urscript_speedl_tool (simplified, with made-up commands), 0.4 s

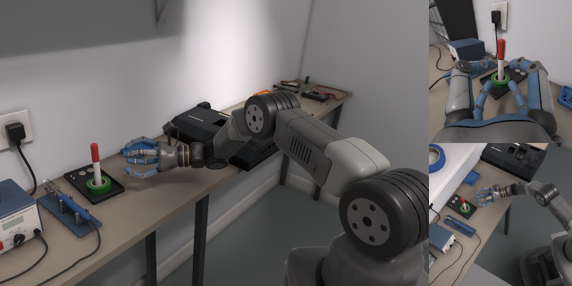R -195 446 750, -99 5 -10, -4 70 71, 45, tips 0 -29 123, 29 0 123, 0 29 123, -29 0 123. Camera 545, 3 46 89, 100 -6 0

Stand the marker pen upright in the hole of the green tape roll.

speedl(in_tool([0.027, -0.028, -0.043, 0.00, 0.00, 0.00]), a=5)
rq_move(164)
set_thumb([0.000, 0.000, 0.000])
set_index([0.000, 0.000, 0.000])
set_middle([0.000, 0.000, 0.000])
set_ring([0.000, 0.000, 0.000])
